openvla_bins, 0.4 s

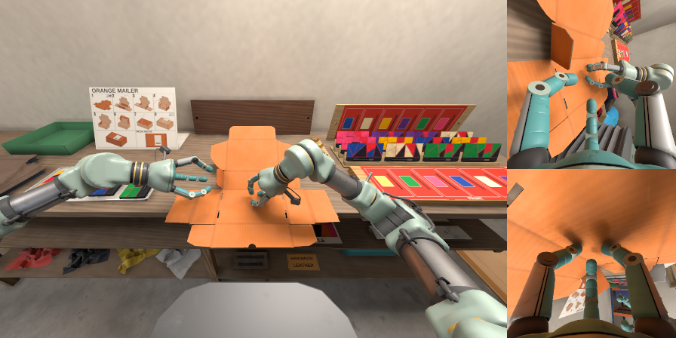R 6 88 581, -48 47 74, -80 11 -59, 26, tips 0 -25 151, 21 13 151, -11 6 146. L -145 30 513, 84 11 53, 33 -88 -33, 48, tips 0 32 147, 27 -16 147, -28 -16 147. Base. Head 0 37. Camera 451, 0 -79 -61

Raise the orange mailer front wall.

131 125 130 123 65 49 37 128 139 124 122 123 126 128 128 128 97 159 102 200 164 174 86 128 128 128 128 128 128 128 128 128 128 128 128 128 128
